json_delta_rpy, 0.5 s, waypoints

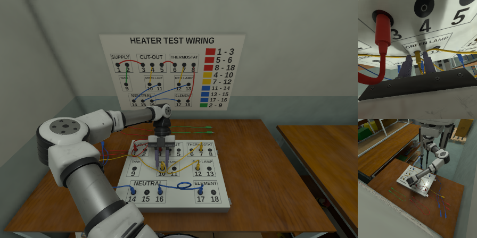R 620 71 71, -66 -1 -75, 0 -100 1, 29. Base. Head 0 39. Camera 256 0 614, 78 0 -63, 0 -100 0

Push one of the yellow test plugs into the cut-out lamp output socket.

{"arm": {"position": {"x": 23.0, "y": 0.4, "z": 47.8}, "rotation": {"roll": 0.5, "pitch": -2.0, "yaw": 1.5}}, "base": {"forward": 0.1, "left": 0.0, "turn_left": 0.0}}
